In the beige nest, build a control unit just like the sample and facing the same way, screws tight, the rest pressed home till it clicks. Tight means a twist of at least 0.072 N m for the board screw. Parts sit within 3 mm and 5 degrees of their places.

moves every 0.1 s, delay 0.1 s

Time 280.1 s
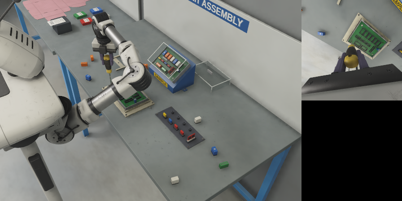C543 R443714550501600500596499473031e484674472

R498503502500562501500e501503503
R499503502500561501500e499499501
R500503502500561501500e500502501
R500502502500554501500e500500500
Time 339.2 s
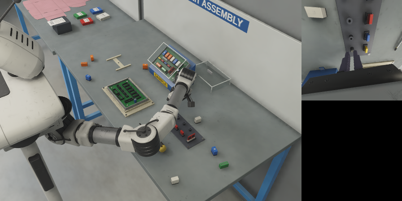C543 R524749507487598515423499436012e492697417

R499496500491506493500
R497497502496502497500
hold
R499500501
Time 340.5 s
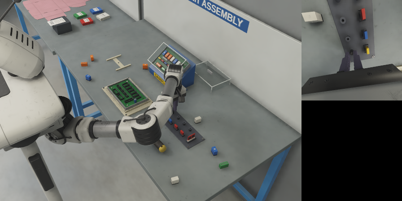C543 R522754509499600501416500446012e493692423

hold
hold
R500502500500500500488
hold
hold
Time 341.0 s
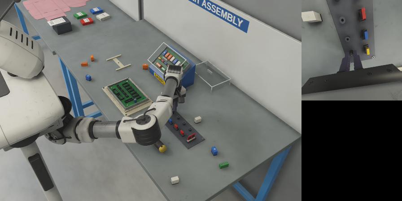C543 R522755508500600501416500446012e493693422

hold
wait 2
R501495500
R501482500
R492473505
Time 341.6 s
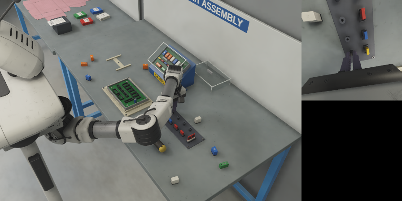C543 R522754508500600501416500446008e493692422

R477472513
R464478522499499500500
R455487528
R450495531
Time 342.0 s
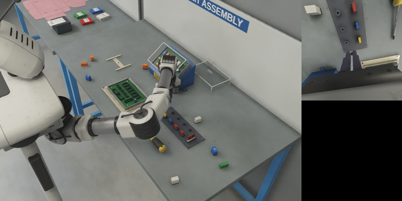C543 R514743514500600501416500445008e492686425

R449499531
R454503528500499500500e502496525
R463509523e503502522
R476511515
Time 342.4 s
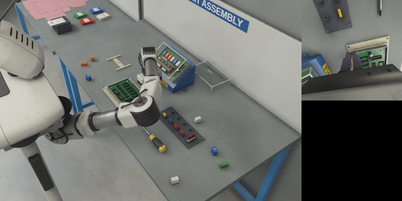C543 R492742526500600500417500445008e492682436

R488509507
R496506502
R500503500
hold
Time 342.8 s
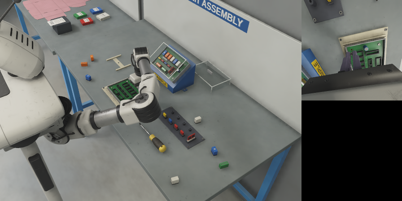C543 R486746530500600500417500444008e493683440

hold
hold
hold
R500506500500501500500
R500510500
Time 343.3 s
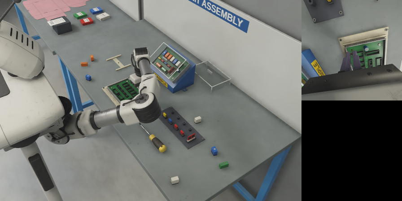C543 R486747530500600500417500444008e493683440

R500510500
R500507500
R499506500
R499506500
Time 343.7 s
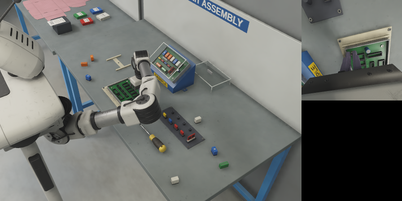C543 R486751530500600500416500445008e493685440

R500505500
R501504500
hold
hold
R501503500
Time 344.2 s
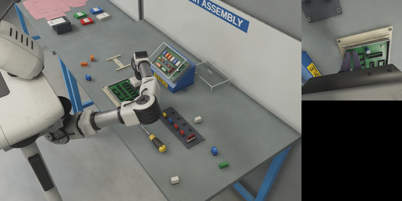C543 R486751530500600500417500445008e494685440

R501502501
hold
R500502501
R499502500
R499502499
hold
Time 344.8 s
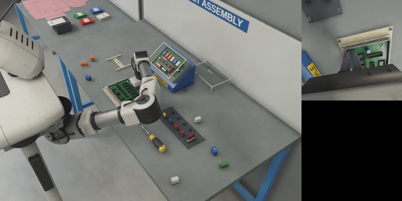C543 R486751531500600500416500445008e493685441

R500502498
hold
R501502499
R502502500
